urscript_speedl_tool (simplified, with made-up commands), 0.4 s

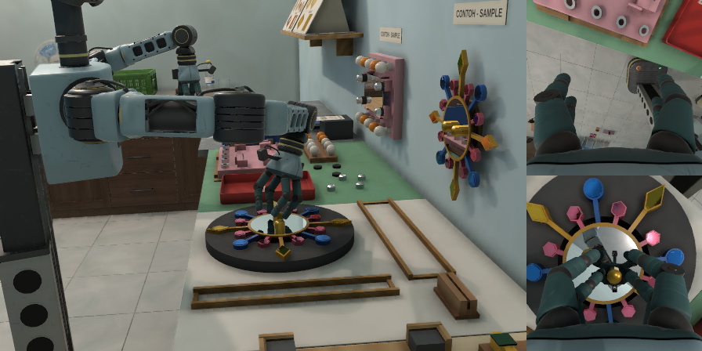R 4 421 1120, -32 91 -28, -66 0 75, 36, tips 19 -26 131, 19 26 131, -19 25 131, -19 -25 131. L -244 261 1650, 0 100 0, 34 0 -94, 112, tips 19 66 131, 19 -66 131, -19 -66 131, -19 66 131. Base. Camera 488, -1 29 96, 100 4 0

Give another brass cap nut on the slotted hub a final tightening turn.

right: speedl(in_tool([0.017, -0.035, -0.020, 0.60, -0.10, -1.39]), a=5)
right: rq_move(177)
right: set_thumb([0.000, 0.000, 0.000])
right: set_index([0.000, 0.000, 0.000])
right: set_middle([0.000, 0.000, 0.000])
right: set_ring([0.000, 0.000, 0.000])
left: speedl(in_tool([0.000, -0.001, 0.001, 0.00, 0.00, 0.00]), a=5)
left: rq_move(0)
left: set_thumb([0.000, 0.000, 0.000])
left: set_index([0.000, 0.000, 0.000])
left: set_middle([0.000, 0.000, 0.000])
left: set_ring([0.000, 0.000, 0.000])
set_base([0.000, 0.000, 0.000])
